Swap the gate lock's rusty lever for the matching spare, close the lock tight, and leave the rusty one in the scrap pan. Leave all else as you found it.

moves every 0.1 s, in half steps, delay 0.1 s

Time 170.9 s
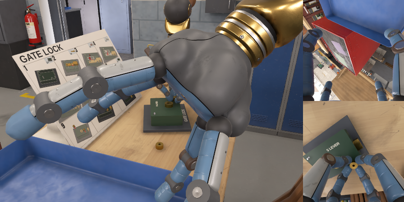C524 R520588450500600500597500525018t500482678i518500677m501520678r481500678e565472532 L491544304428564474553575540195t500610679i610500679m500390679r390500679e640519352

R502498501500522500500t500505497i493500496r509500495
R502498501500566500500m499490495
R503498499499598502500t500505497i493501496m499489494r510500495
R503498499499610502500t500506497i491502496m498488494r511500495
R503498499500612500500t500508497i489502495m498487493r512500494
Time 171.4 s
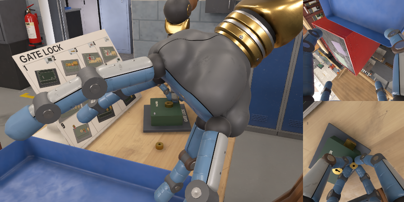C524 R520588450500600500592500461018t500483677i518499677m501519678r482500678e576483531 L491544304428564474553575540195t500610679i610500679m500390679r390500679e640519352

R501498498502612501500t500508496i489502494r512499493e568570468
R501498498502610501500m498487493
R501498498502610501500m498486492
R501498498502612501500
R501498498502612501500
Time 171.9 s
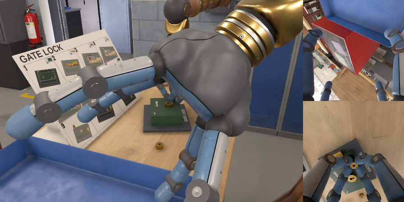C524 R520588450501600500510500400017t500483678i519499677m502519678r482500677e595501520 L491544304428564474553575540195t500610679i610500679m500390679r390500679e640519352

R501496498502610501500
R501496498501610503500
R501498498501612503500
R499496497502612501500i488503494m497487493r511499494
R499496497502610501500
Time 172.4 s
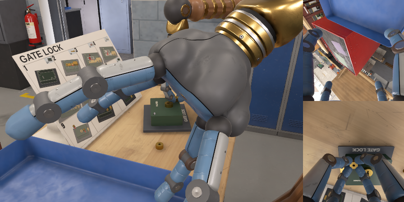C524 R520588450501600499417501444017t500482678i519499677m501519678r482500677e611515499 L491544304428564474553575540195t500610679i610500679m500390679r390500679e640519352

R499496497501610503500
R500496500501610503500
R500496500502606501500
R500496500504602501500
R500496500504598501500
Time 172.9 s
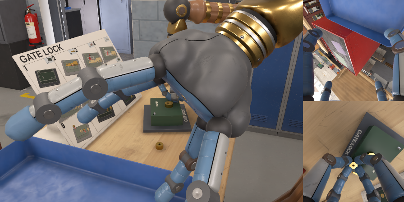C524 R520588449501600499409501542017t500482678i518499677m501518677r482499678e621519477 L491544303428564474553575540195t500610679i610500679m500390679r390500679e640519352

R500496500501596503500t500509495i490504494m498489494
R499496502501596503500
R499496502501596503500
R499496502502596501500
R499496502500594500500
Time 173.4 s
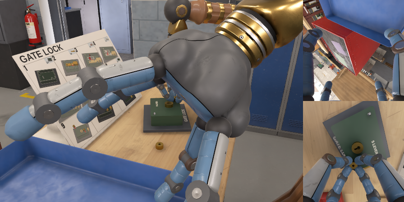C524 R520588449501600500479500598017t500483678i518500677m500519678r481499678e621520473 L491544304428564474553575540195t500610679i610500679m500390679r390500679e640519352

R501496503499592502500
R501496503501592503500
R502496501502590501500m498488493r513501493
R502496501500560500500
R502496501499524502500
